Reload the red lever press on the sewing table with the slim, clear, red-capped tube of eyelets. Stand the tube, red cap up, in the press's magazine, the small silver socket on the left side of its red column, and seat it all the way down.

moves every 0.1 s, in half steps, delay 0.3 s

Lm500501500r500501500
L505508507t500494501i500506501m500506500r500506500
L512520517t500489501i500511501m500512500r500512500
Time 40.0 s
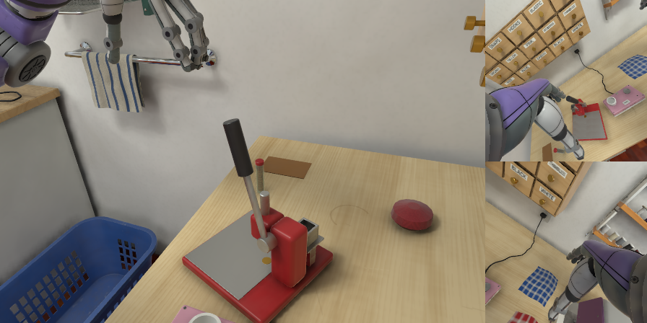C531 R463532258500600500592500460096t515488623i521606624m504606625r487607622e404502203 L469530368500600500408500540096t515512623i521394624m504394625r487393622e402534405

L525538535498500498500t500489501i500512501m500512500r500512500
L535556552498500496500t500488500i500512500m500512500r500512500
L542568563499500494500t500488500i500511500m500512500r500512500
L546572565497500494500t500488500i500511500m500512500r500512500
L548572565497500494500t500487500i500511500m500512500r500512500
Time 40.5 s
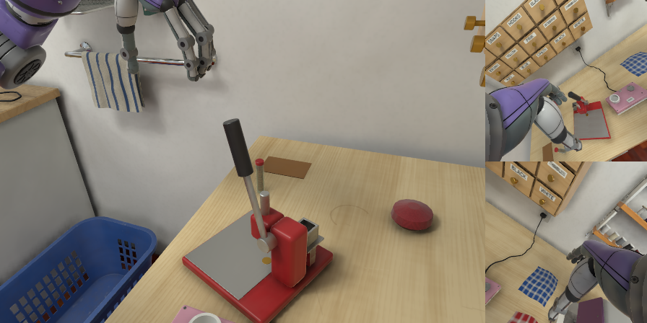C531 R463532258500600500592500460096t515488623i521606624m504606625r487607622e404502203 L474538374501600499409501540077t515500624i521408626m504407625r488407622e398535406

L546570563499498494500t500494500i500507500m500507500r500507500e490502501
L546572565499498494500t500488499i500506499m500503499r500505500
L544572565499500494500t500501500i500502500m500502500
L546572565499500494500t500497500i500503500m500504500r500503500
L544574561499500494500t501490498i500507499
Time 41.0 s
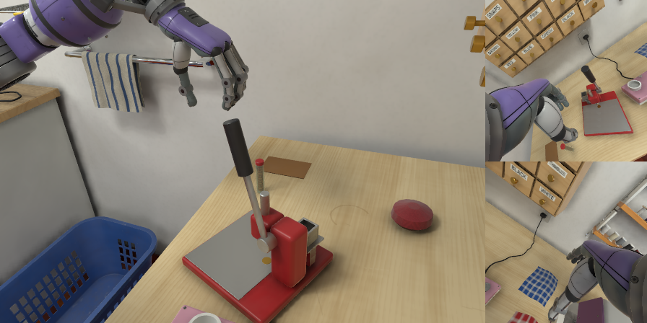C531 R463532258500600500592500460096t515488623i521606624m504606625r487607622e404503203 L486557391506600497409507540047t515484624i521423625m504422625r488422622e394537407

L542578557499500494500t502471493i500517497m500508498
L539582552t500497500i500502500m500501500
L535582548t499509502i500495501
L528580537500500498500m500497501
L519562526e529496491
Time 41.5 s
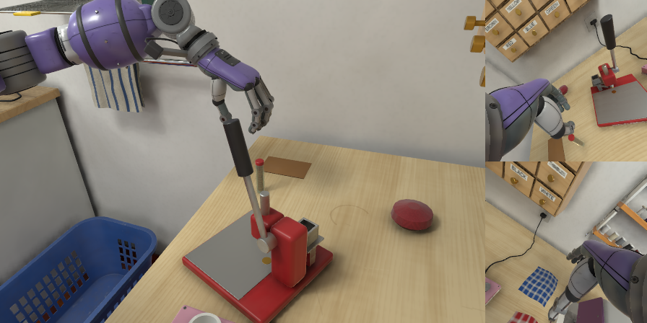C531 R463532258500600500592500460096t515488623i521606624m504606625r487607622e404503203 L498577407510599495409511540017t516464621i521435624m504429624r488425622e401539405

L512542515500498498500
L507522507
L502508502
L500502500
hold
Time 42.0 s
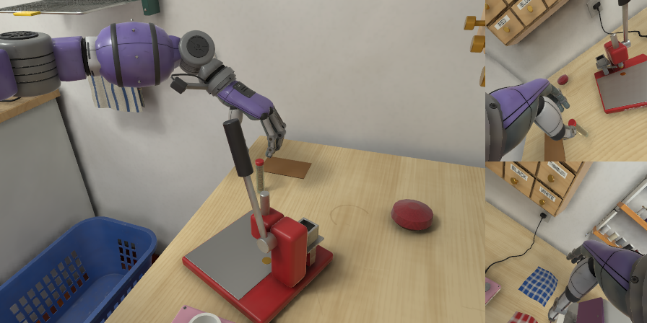C531 R463532258500600500592500460096t515488623i521606624m504606625r487607622e404502203 L503592414511599495409512539039t515480624i521426625m504426625r488425622e408539403

hold
L500502500t500498500r500501500
L500512502i500502500m500502500r500505500
L498524502t500494499m500501500
L498530502t500498500m500502500r500502500
L498532502t500496500i500504500m500505500r500504500
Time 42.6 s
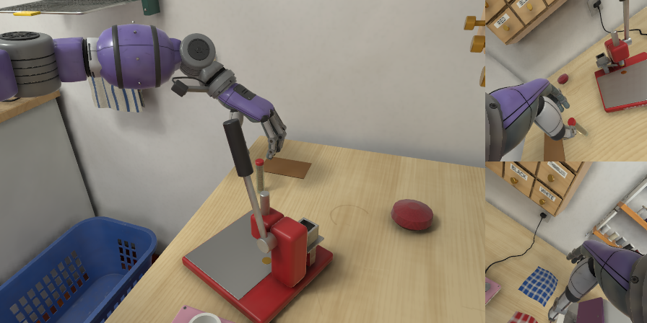C531 R463532258500600500592500460096t515488623i521606624m504606625r487607622e404502203 L503593414511599495409512539038t515479624i521426625m504426625r488426622e409539403

L500528502i500504500r500505500
L500522500t500496500i500504500m500505500
L500512500t500496500i500504500m500505500r500505500
Lt500496500i500504500m500505500r500505500
Lt500496500i500504500m500505500r500505500
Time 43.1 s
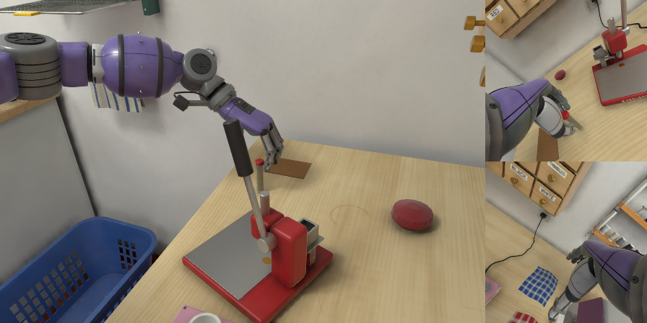C531 R463532258500600500592500460096t515488623i521606624m504606625r487607622e404502203 L502601414511599495409512540027t515474624i521432625m504432625r488433622e410540403

Lt500496500i500504500m500505500r500505500
Lt500496500i500504500m500505500r500505500
Lt500496500i500504500m500505500r500504500
Lt500496500i500505500m500504500
Lt500501500i500505500m500499500
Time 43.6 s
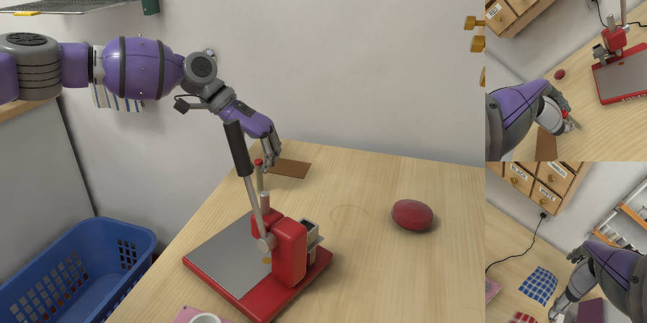C531 R463532258500600500592500460096t515488623i521606624m504606625r487607622e404502203 L502601414511599495409512539014t515468624i521438625m504440625r488441622e410540402

Lt500497499i500501499m500501499r500503500
Lt500492498i500502499m500502499
Li500501499
hold
L500498500t500493498i500504499m500504499
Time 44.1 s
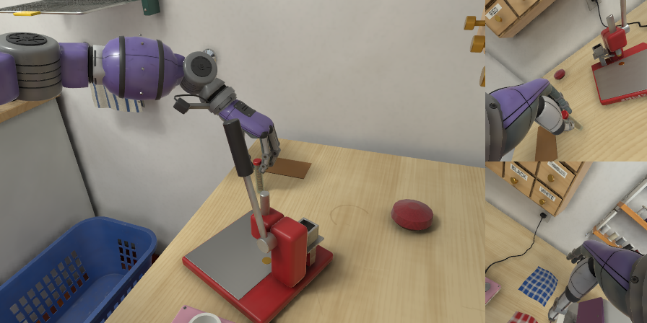C531 R463532258500600500592500460096t515488623i521606624m504606625r487607622e404502203 L502601414511599495409512539011t515466624i521440625m504441625r488445622e410540402

L500484500t501492497i499505498m500505498
L500464496500502500500i499506498r500501500
L506442481500508500500
L512428459500514500500t500491498
L519434438500522500500
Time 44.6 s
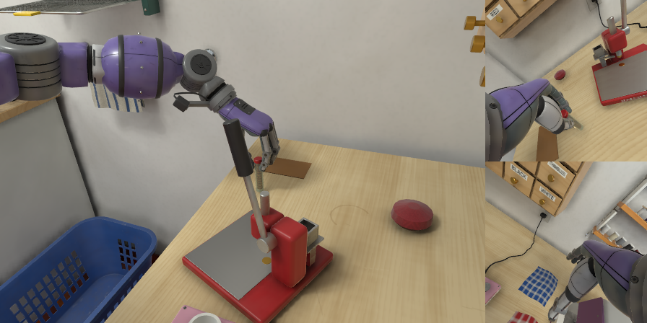C531 R463532258500600500592500460096t515488623i521606624m504606625r487607622e404502203 L502596414511599495409512541010t516466624i521440625m504441625r488446622e409540403

L525448418500528500500
L528456408500532500500
L525460410500532500500
L526460408500532500500
L526464408500530500500
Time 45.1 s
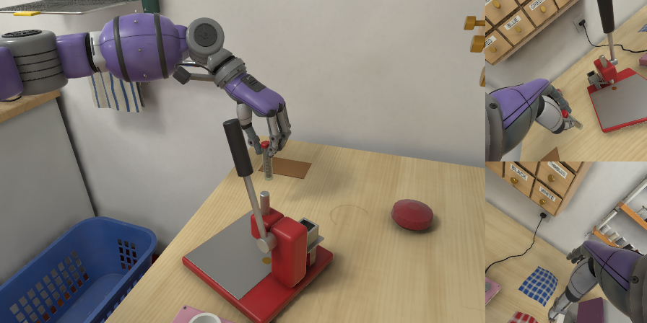C531 R463532258500600500592500460096t515488623i521606624m504606625r487607622e404502203 L507582397510599493419512558010t516466624i521440625m504441625r488447622e413538401

L525474412500526500500
L525484416498524500500
L522494422498522500500
Re500500500 L522502428500518500500e539496474
L518506442500514500500
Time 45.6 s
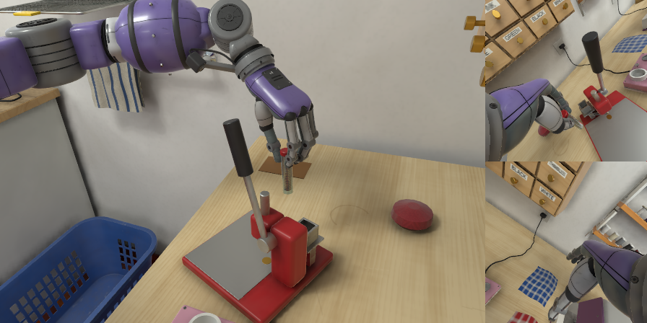C531 R463532258500600500592500460096t515488623i521606624m504606625r487607622e404502203 L515574371508599490439512578010t516466624i521440625m504441625r488447622e425533395

L510512461500510500500
L506510481
L501512492
L500508498
L500504500t499491497i500505499
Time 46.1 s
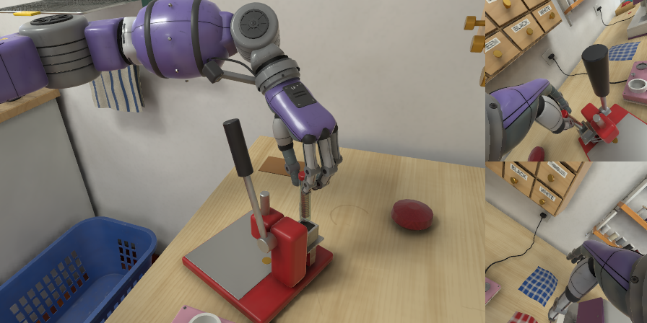C531 R463532258500600500592500460096t515488623i521606624m504606625r487607622e404502203 L518576360507599490447512584010t516466624i521440625m504441625r488447622e431532390

hold
hold
hold
L500502504
L499506508
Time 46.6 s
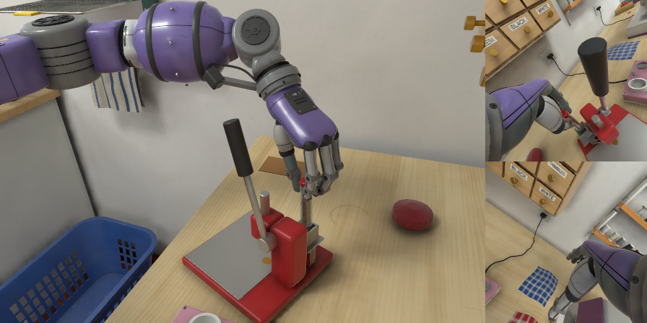C531 R463532258500600500592500460096t515488623i521606624m504606625r487607622e404502203 L518577359507599490447512584010t515466624i521441625m504441625r488447622e431532390

L499510506
L500510504
L500510500
L500510500
Lm501505498
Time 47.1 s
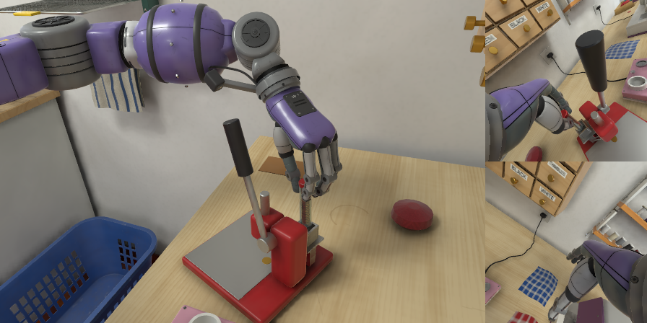C531 R463532258500600500592500460096t515488623i521606624m504606625r487607622e404502203 L518579361507599490447512584010t515466624i521441625m504441625r488447622e431533391

L500508502t499490497i500506498
Lt499489497i500507498m501506498
Lt499488497
hold
L500502502t500488496
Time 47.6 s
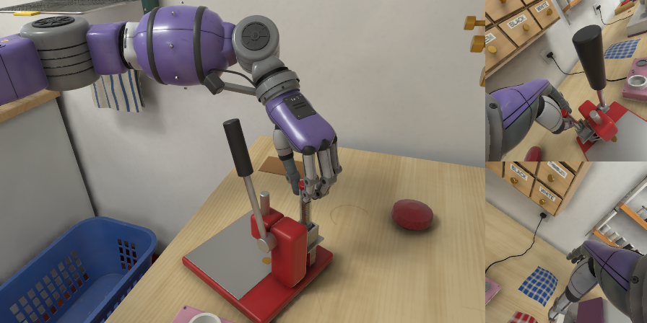C531 R463532258500600500592500460096t515488623i521606624m504606625r487607622e404502203 L518579360507599490447513584009t515465624i522441625m504441625r488447622e431533391

L500498502
L500492500
L500490498t499492498i499505498m500505498
L500492498
L500496500
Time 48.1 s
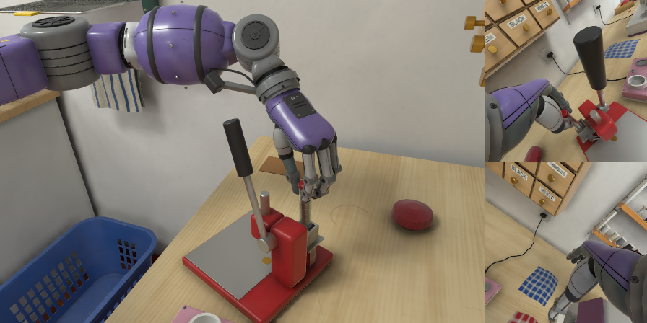C531 R463532258500600500592500460096t515488623i521606624m504606625r487607622e404502203 L518578361507599490447512584009t515465624i522441626m504441626r488447622e431533391

Lt500491497
hold
hold
L500502500
L502506500
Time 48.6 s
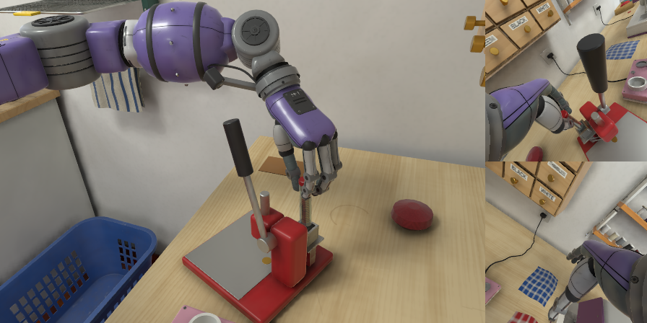C531 R463532258500600500592500460096t515488623i521606624m504606625r487607622e404502203 L518577361507599490447512584010t515466624i521441625m504441626r488447622e431532391

L502510500
L500510500
L500508500
L500508500
hold
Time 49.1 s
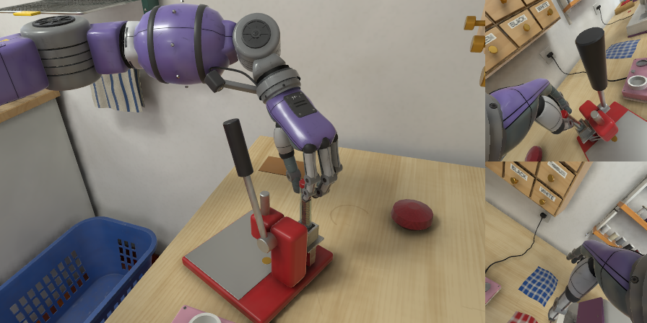C531 R463532258500600500592500460096t515488623i521606624m504606625r487607622e404502203 L518579361507599490447512584010t515466624i521441625m504441626r488447622e431533390

hold
Lt501491498
hold
L500502500
L500510500
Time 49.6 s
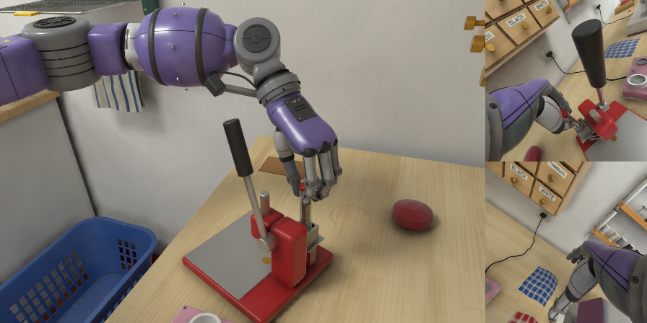C531 R463532258500600500592500460096t515488623i521606624m504606625r487607622e404502203 L518580361507599490447512584010t515466624i521441625m504441626r488447622e431533390

L500518500
L500522498
L500522498
L500518500
L500510500
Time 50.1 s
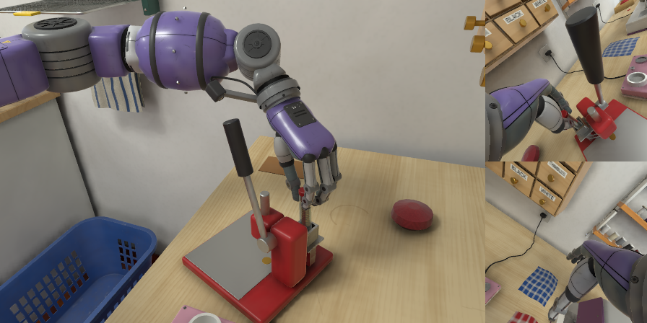C531 R463532258500600500592500460096t515488623i521606624m504606625r487607622e404502203 L518583361507599490447512584010t515466625i521441625m504441626r488447622e432533390

hold
Lt501490497m501506498
Lt501489496i499506498m501506497
Lt501487496
Lt501491497i500505499m500505498
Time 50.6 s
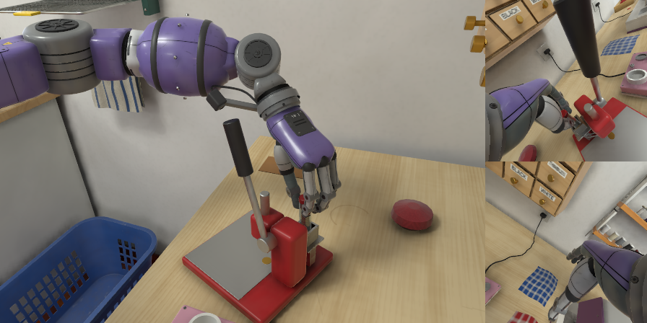C531 R463532258500600500592500460096t515488623i521606624m504606625r487607622e404502203 L518585360507599490447512584010t515466625i521441625m504441626r488447622e432534390

Lt500497500i500502500m500502500
Lt500501500i500499500m500499500r500499500
L500500502t500502500m500499500r500498500
L500498502t500502500i500498500m500498500r500497500
L500496500t500502500i500497500m500497500r500497500
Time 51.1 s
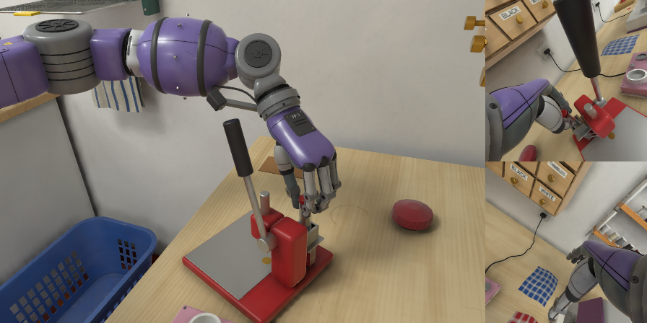C531 R463532258500600500592500460096t515488623i521606624m504606625r487607622e404502203 L518585360507599490447512584012t516467625i521440626m504441626r488446622e432534390

L500494498t500505500i500494500m500493500r500493500
Lt500510500i500489500m500489500r500485500
L500494500t500512500i500489500m500488500r500487500
L500484500r500489500
L500470502r500493500
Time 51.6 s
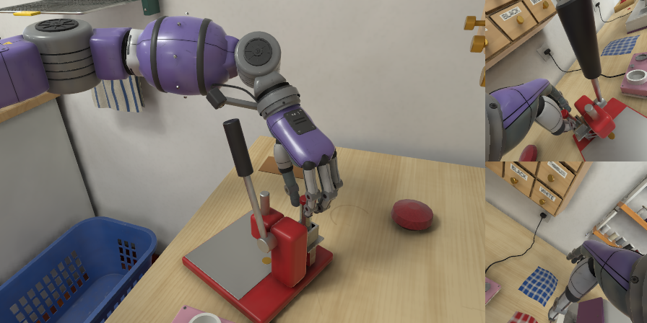C531 R463532258500600500592500460096t515488623i521606624m504606625r487607622e404502203 L518584360507599490447512584024t516472625i521433626m504434626r488438622e432534390

L497450510
L496438522
L489444547
L485460571
L482470577
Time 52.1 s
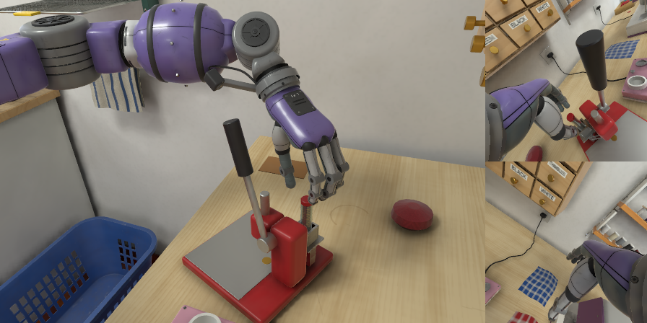C531 R463532258500600500592500460096t515488623i521606624m504606625r487607622e404502203 L517574362507599490447512584041t515481625i521426626m504425626r488425622e431532391

L485476567
L489484545
L495490526
L499494512
L500498504
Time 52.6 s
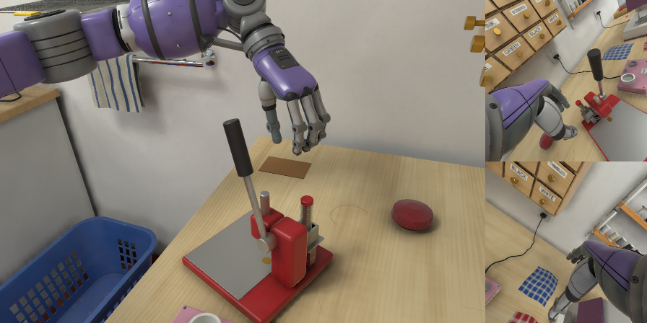C531 R463532258500600500592500460096t515488623i521606624m504606625r487607622e404502203 L513566379507599489447513584041t515481625i521426626m504425626r488425622e429530392

hold
hold
hold
hold
hold
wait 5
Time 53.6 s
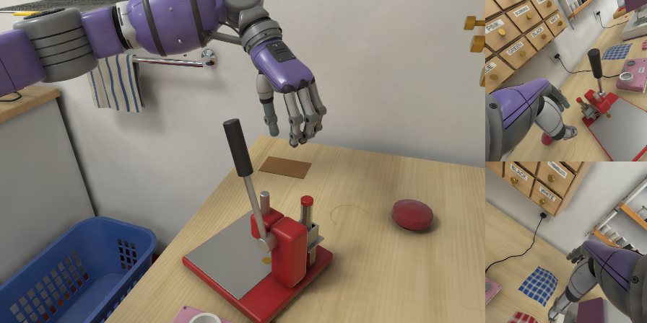C531 R463532258500600500592500460096t515488623i521606624m504606625r487607622e404502203 L513566381507599490447512584041t515481625i521426626m504425626r488425622e430530392

hold
hold
hold
hold
hold
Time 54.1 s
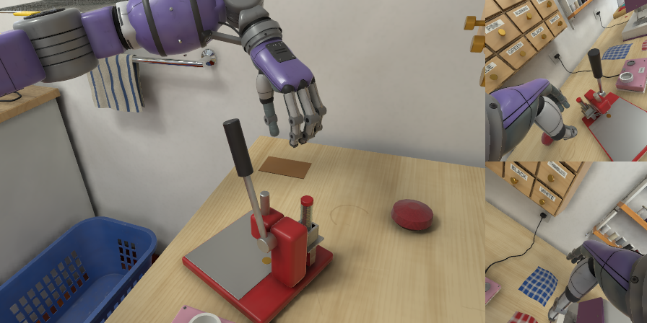C531 R463532258500600500592500460096t515488623i521606624m504606625r487607622e404502203 L513566381507599490447512584041t515481625i521426626m504425626r488425622e430530392

hold
hold
hold
hold
hold
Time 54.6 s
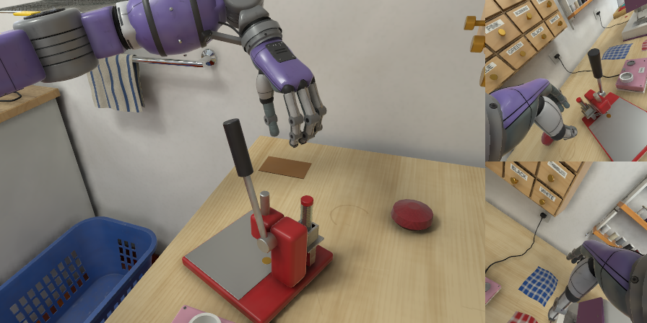C531 R463532258500600500592500460096t515488623i521606624m504606625r487607622e404502203 L513566381507599490447512584041t515481625i521426626m504425626r488425622e430530392

done
